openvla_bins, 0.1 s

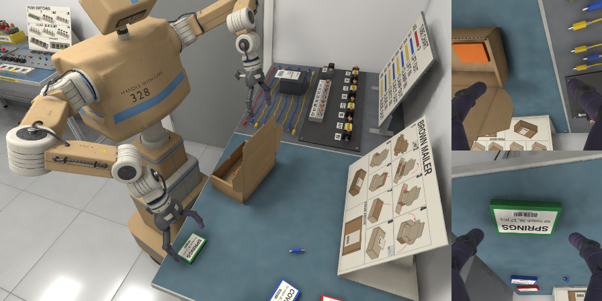R -107 264 829, 44 78 44, 52 -62 59, 101, tips 0 -59 146, 0 59 146. L 131 -160 1061, 24 87 43, 63 -48 62, 97, tips 0 57 146, 0 -56 147. Base. Camera 1643, -8 -72 -69

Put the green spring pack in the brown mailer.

128 132 132 128 128 128 206 128 128 128 128 128 128 128 128 128 128 128 128 196 128 128 128 128 128 128 128 128 128
